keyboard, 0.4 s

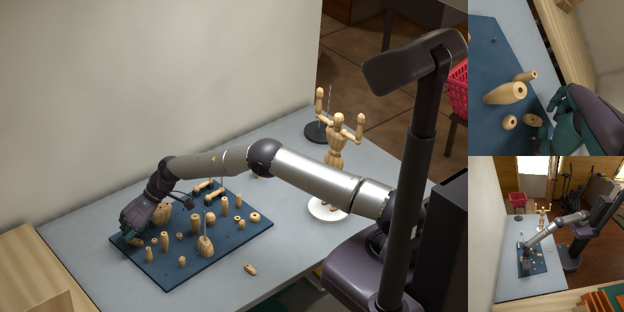R -285 1476 1538, -31 93 20, -55 0 -84, 15, tips 17 26 106, 17 68 108, 7 43 74, -10 41 66, -21 39 60. Base. Camera 1517, 0 61 79, 100 0 0

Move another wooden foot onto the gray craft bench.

-
